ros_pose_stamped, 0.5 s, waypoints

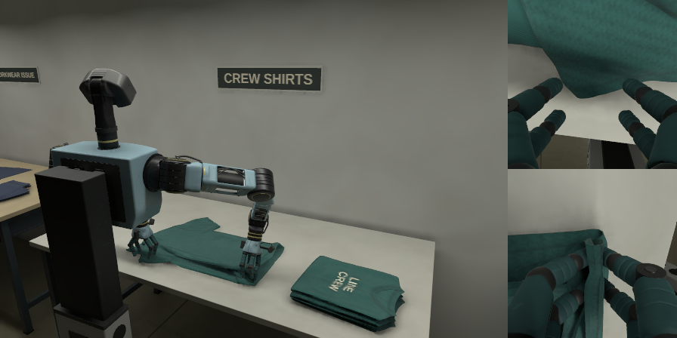R 347 -345 36, -42 0 -91, -91 4 42, 0, tips 18 -4 131, 19 9 132, -19 10 133, -19 -4 130. L 304 136 49, 0 0 -100, 11 -99 0, 56, tips 19 36 131, 19 -36 131, -19 -36 131, -19 36 131. Base. Camera -794 -880 865, 87 39 -30, 40 -92 -2
right_pose: {position: {x: 0.3466, y: -0.3447, z: 0.0363}, orientation: {x: 0.677, y: -0.704, z: -0.150, w: 0.154}}
right_gripper: {position: 0.0000}
right_thumb: {thumb_x: 0.0183, thumb_y: -0.0038, thumb_z: 0.1314}
right_index: {index_x: 0.0186, index_y: 0.0091, index_z: 0.1323}
right_middle: {middle_x: -0.0186, middle_y: 0.0098, middle_z: 0.1329}
right_ring: {ring_x: -0.0186, ring_y: -0.0042, ring_z: 0.1303}
left_pose: {position: {x: 0.3042, y: 0.1365, z: 0.0489}, orientation: {x: -0.999, y: -0.055, z: 0.002, w: 0.001}}
left_gripper: {position: 0.0562}
left_thumb: {thumb_x: 0.0187, thumb_y: 0.0362, thumb_z: 0.1310}
left_index: {index_x: 0.0186, index_y: -0.0361, index_z: 0.1312}
left_middle: {middle_x: -0.0186, middle_y: -0.0362, middle_z: 0.1312}
left_ring: {ring_x: -0.0186, ring_y: 0.0361, ring_z: 0.1312}
base: {forward: 0.0000, left: 0.0000, turn_left: 0.000}

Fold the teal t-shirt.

right_pose: {position: {x: 0.3467, y: -0.3446, z: 0.0362}, orientation: {x: 0.677, y: -0.704, z: -0.150, w: 0.154}}
right_thumb: {thumb_x: 0.0185, thumb_y: 0.0245, thumb_z: 0.1120}
right_index: {index_x: 0.0186, index_y: -0.0320, index_z: 0.1007}
right_middle: {middle_x: -0.0186, middle_y: -0.0321, middle_z: 0.1007}
right_ring: {ring_x: -0.0186, ring_y: 0.0313, ring_z: 0.1025}
left_pose: {position: {x: 0.3041, y: 0.1367, z: 0.0266}, orientation: {x: -0.999, y: -0.042, z: 0.003, w: 0.001}}
left_gripper: {position: 0.0574}
left_thumb: {thumb_x: 0.0187, thumb_y: 0.0367, thumb_z: 0.1310}
left_index: {index_x: 0.0186, index_y: -0.0370, index_z: 0.1312}
left_middle: {middle_x: -0.0186, middle_y: -0.0371, middle_z: 0.1312}
left_ring: {ring_x: -0.0186, ring_y: 0.0370, ring_z: 0.1312}
base: {forward: 0.0001, left: 0.0000, turn_left: 0.000}
